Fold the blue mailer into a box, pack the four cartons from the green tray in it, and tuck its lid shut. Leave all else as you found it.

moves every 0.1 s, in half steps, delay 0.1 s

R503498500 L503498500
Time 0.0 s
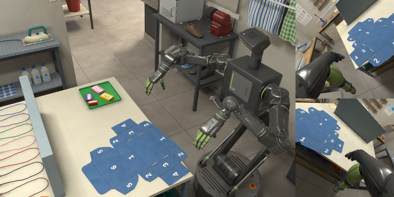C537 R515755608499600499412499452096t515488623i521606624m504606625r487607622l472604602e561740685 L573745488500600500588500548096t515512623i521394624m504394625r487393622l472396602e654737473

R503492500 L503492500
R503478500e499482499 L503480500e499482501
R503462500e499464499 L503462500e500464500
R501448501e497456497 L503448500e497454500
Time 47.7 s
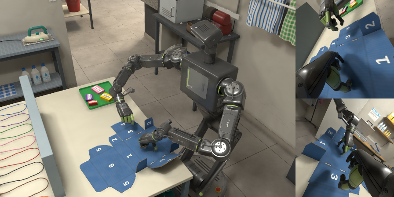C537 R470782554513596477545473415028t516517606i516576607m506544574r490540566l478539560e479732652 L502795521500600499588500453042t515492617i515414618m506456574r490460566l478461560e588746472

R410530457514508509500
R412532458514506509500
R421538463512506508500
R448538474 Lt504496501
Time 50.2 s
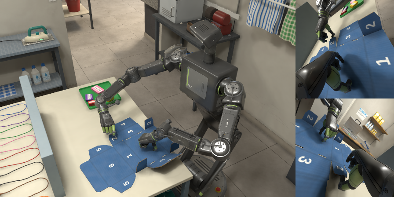C537 R450787540517589458534454418029t516516607i516576607m506544574r490540566l478539560e479742634 L501796521500600499589500454041t515492616i515415618m506456574r490460566l478461560e588746472

R526470472481500490500t502504498 Lt500493501
R530478468489500494500
R532486464e500500494
R535492458t502498501e499498490
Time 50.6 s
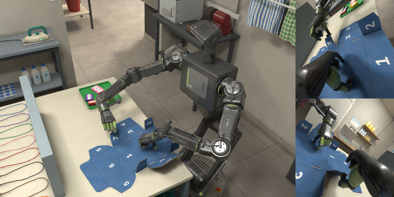C537 R455779534520584450533446422022t516523604i516576607m506544574r490540566l478539560e479743634 L502796521499600499589500454041t515491616i515414618m506456574r490460566l478461560e588746472

R538498455t501496502e501504486
R538510455t501494502e503514479
R535520455t501491503e505514479 Li500501502
R533530459t500489503e507518475 Li500501501
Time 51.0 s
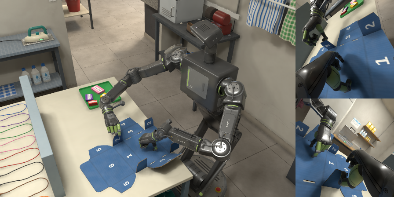C537 R462780526520585451533447422026t517519606i516576607m506544574r490540566l478539560e479744630 L502796521499600500589501454041t515491616i515414618m506456574r490460566l478461560e588746472

R528524462t500494501e507516475
R526528466t499497500e508518476
R524530470t499499500e508518476 Li500501501
R520532477
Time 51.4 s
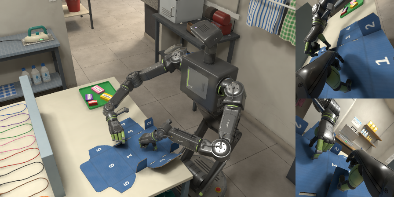C537 R468787517521584450533446423031t517514607i516576607m506544574r490540566l478539560e481747624 L502796521499600500588501453041t515491616i515414618m506456574r490460566l478461560e588746472

R512532484t499501499
R508524491
R503514495t500502499
R501508499t500502499
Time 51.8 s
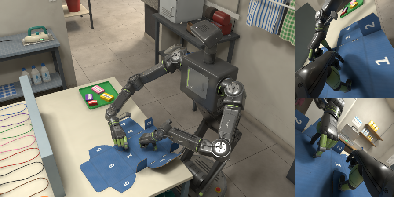C537 R469791516520584450533446422030t516515607i516576607m506544574r490540566l478539560e482750622 L502796521499600500588501453041t515491616i515414618m506456574r490460566l478461560e588746472

Rt500502499 Li500501500
Lt501494501
R501504499
R496490504504500502500t500501499
R491472511512500505500 Lt502494501
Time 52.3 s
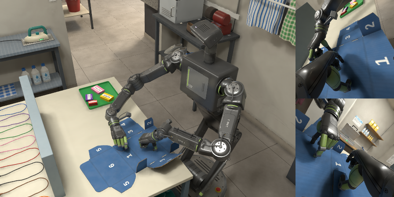C537 R469791516520585451533447422028t516517606i516576607m506544574r490540566l478539560e482749622 L502796521499600499588500453041t514491616i515414618m506456574r490460566l478461560e588746472

R482462519521500508500
R479464527525500510500 Li501502501
R473474535529500512500t500499500e474438507
R468484539529498512500t501503500i501496500
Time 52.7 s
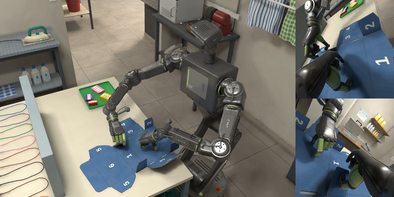C537 R465784521514593466536463414027t516518606i516576607m506544574r490540566l478539560e476737625 L502796521499600500588500453041t515491616i515414618m506456574r490460566l478461560e588746472

R471496531528488513500i501496499m500500499r500500499l500500499 Lt501495501i500502500
R477506523526480514500i501496500m500500501r500501500l501500500
R479510516523474514500t500503500i500495500m500500501r500500501
R479510516522474513500t501508501i500496501r500500501
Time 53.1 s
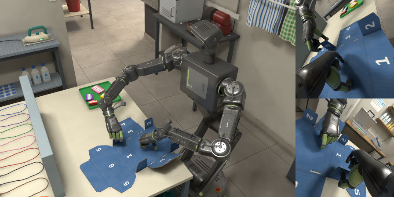C537 R458785529505599488550487414021t517521606i517571607m506543575r490540566l479539559e474730619 L502796521500600499588500453041t515491616i515414618m506456574r490460566l478461560e588746472

R485508513521480511500t500502500i500495500
R490504509515486508500t500503500i500496500m500500499
R494502505507492505500t500501500
hold
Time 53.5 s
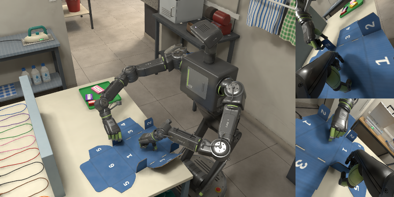C537 R456786531500600500559499420015t517525606i517566608m506543574r490540566l479539560e475728613 L502796521500600499588500453041t515491616i515414618m506456574r490460566l478461560e588746472

Rt500499500i500499500
Rt501503498i501494498m500500499r500500498l500500499 Li500503501
Rt501504500i501495500m500500501r500500499l499500500
Rm500500501
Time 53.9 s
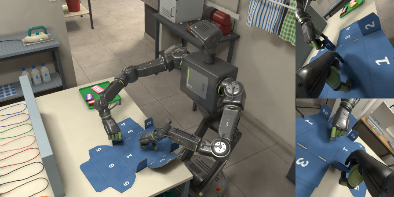C537 R455786531500600500560500420009t517528606i518562607m506543573r490540565l479539559e475728613 L501796521500600499588500453041t515491616i515415618m506456574r490460566l478461560e588746472

Rt500503501i500496501r500500501l500500501 Lt501494501
Rt500503500i500496501
Rt500503499i500495500
Rt500504500i501495500
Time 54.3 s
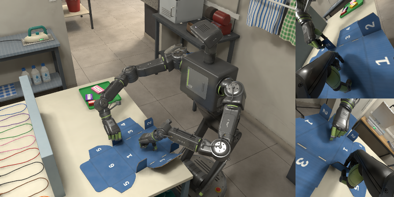C537 R455786531500600500560500420003t518532606i518558608m506543574r490540566l479539560e475728613 L502796521499600500588500453041t515491616i515415618m506456574r490460566l478461560e588746472

Ri501495500
Rt500503500i501495500
Rt500502498i500497498m500500499r500500499l500500499
Rt501508495i501493494m500500497r500500497l500500497
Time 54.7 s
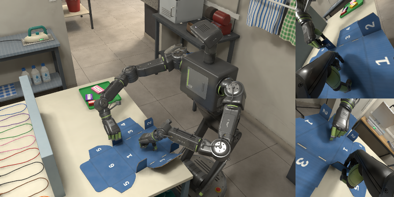C537 R455786532500600500560500420000t518535606i519552607m506544574r490540566l479539559e475728613 L502796521499600500588500453041t515491616i515415618m506456574r490460566l478461560e588746472

Rt502514491i503489490l501500497
Rt502515491i503488491m500500497r500500497
Rt502517491i503486492m500500497r500500497l501501497
Rm500500497r500500497
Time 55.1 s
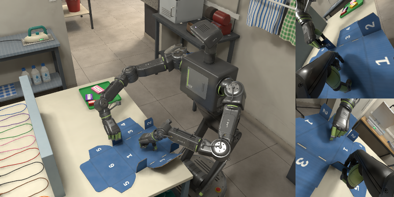C537 R456787531500600500560500420000t518536605i519551606m506544571r490540562l479539556e475728613 L502796521499600500588500453041t515491616i515415618m506456574r490460566l478461560e588746472

Ri503486491m500500497r500500497
Rm500500497r500500497l500500498
Rm500500497l500500498
hold
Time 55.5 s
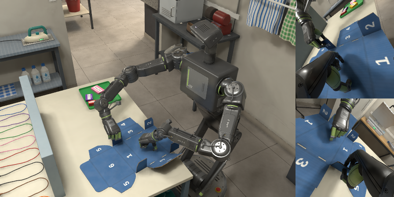C537 R456786531500600500560500420000t518536606i520551607m506545569r491540559l479540553e475728613 L502796521499600500588500453041t515491616i515415618m506456574r490460566l478461560e588746472

Rm500500497r500501498l500501498
R503496503497500505500
R508492506492500512500 Li500502500
R515488511486500518500t502517490m500500497r499501499l500501499 Lt501493501
R523486517483500520500e493488570
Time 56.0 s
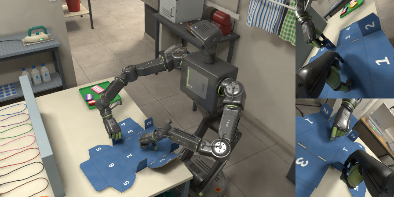C537 R456785532494600495560500420000t518536606i520551607m506546567r491541557l479541551e474728620 L502796521499600500588500453041t515491616i515415618m506456574r490460566l478461560e588746472

R530488521485500522500 Li500503500
R537490526485500522500t502517489r500502499
R541494528485500519500
R547500528485502516500
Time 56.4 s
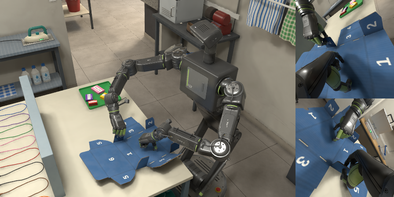C537 R462783537475595482560501420000t517536607i520549607m506547565r490543556l478542551e474725635 L502796522500600500588500453040t516491616i515416617m506456574r490460566l478461560e587746472

R550506525491510511500 Li500500501
R551514524495514507500
R547520520499516501500 Lt499493501i499500501
R544528517500514497500 Li499499501
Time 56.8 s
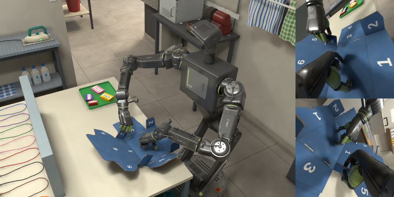C537 R469783541466592479554500416000t513535607i520548606m507548563r490543556l478542551e475724644 L502796522500600500588500453040t516491616i516416618m506456574r490460566l478461560e588746472

R536534513502512496500t508519487i502490492m500498500
R528538510502510496500t509520487 L504522496t499494503i499497505
R518538505502508496500 L503504495t499494504i500496506
R511536503m500498500e501510499 L502478496t500495502i500500499
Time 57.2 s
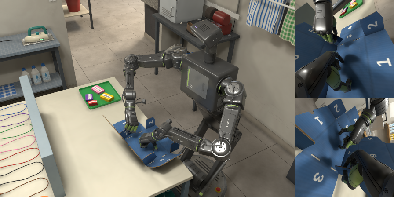C537 R475786543464591481546500411000t514534607i520548606m507547562r490543556l478542551e476727646 L502795522499600500588501453038t515489618i514416620m506456574r490460566l478461560e588746471

R503530503503502497500t505519488i502489491 L499448496t501494492i502509487
L492416500501500501500t502494487e488458484
L485406511504492510500i501509491
L476410524505482517500t501496494i501507497
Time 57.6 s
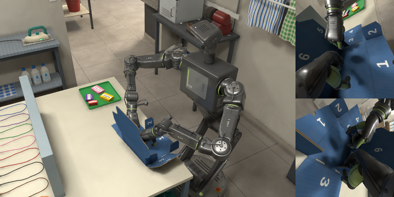C537 R476789543464592482545500411000t515535607i520548606m507546560r490543556l478542551e476727646 L501782522498600501589502454025t516480610i516424609m506456574r490460566l478461560e586740469

L471420534507476523500t501493497i500501498l501500499
L467430535509474525500t501486496i501506496m500500498r500500498l501499498
L465432536509474525500t500499500i500502500m500500501r500500501l501500500
L464436532507474523500t500504501i500500501m500500501r500500501
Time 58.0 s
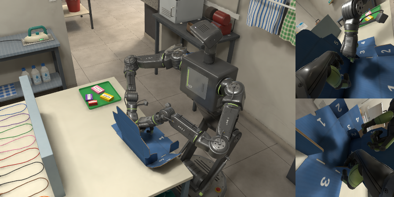C537 R476789543464592482545500411000t515535607i520548606m507546560r490543556l478542551e476727646 L492764530478598505594522474011t517470604i517431606m506456573r490460565l479461559e581740472

L454444517507478520500t500500501i501505499m500500499r500500499l500500499
L441454497506484516500t500503501i500500501m501500500r499500500l499500500
L436470474502490509500t500497499i501505499m500500499r500500499l500500499
L434484460t500503500i499498501m500500501r500500501l500500501
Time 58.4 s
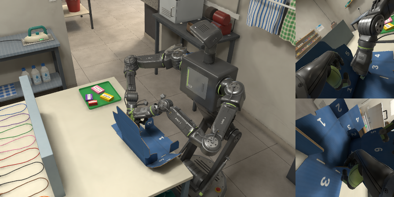C537 R476789543464592482545500411000t515535607i520548606m507546560r490543556l478542551e476727646 L482754531467594505593533486014t517474606i517432607m506456573r490460565l478461559e574740476

L435498454
L437508454i499497501e481484506
L440518454e483488508
L444528456e482496513
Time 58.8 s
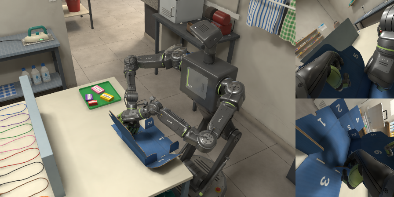C537 R476788543464592482545500411000t515535607i520548606m507546560r490543556l478542551e476727646 L467755521467594505593534487017t517475606i517431607m506456574r490460566l479461559e569737478

L451530460e482502516
L462524470r500500501e485500513
L495504494
L529480520
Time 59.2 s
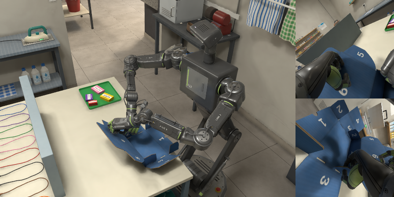C537 R476788543464592482545500411000t515535607i520548606m507546560r490543556l478542551e476727646 L458760514467594505593534487017t517475606i517431607m506456574r490460566l479461560e566736480

L559468536499502501500
L579464540496504498500
L592480525492510494500
L599500505488518492500
